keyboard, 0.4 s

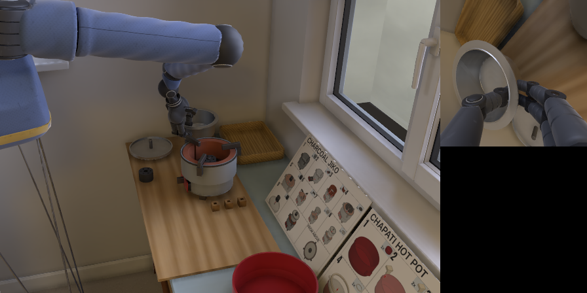R -127 951 1796, 22 88 42, -41 47 -78, 0, tips 0 -9 176, 15 12 178, -15 12 177. Camera 1847, 0 50 87, 100 -1 0

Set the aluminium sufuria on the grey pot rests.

> d7 r80 s64 e5
